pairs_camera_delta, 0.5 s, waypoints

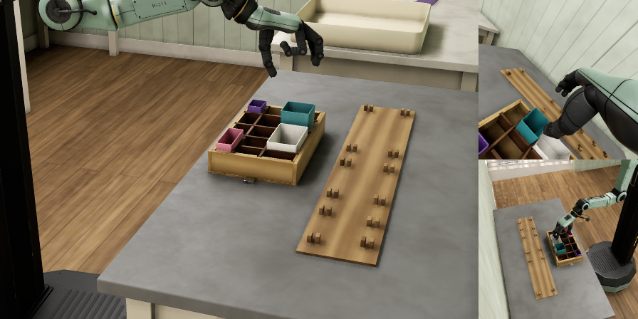R 127 -226 1763, 29 86 42, 96 -27 -11, 84, tips 19 4 149, 31 108 150, 8 108 150, -14 49 80. Base. Camera 748, 2 -91 -42

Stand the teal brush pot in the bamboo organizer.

done
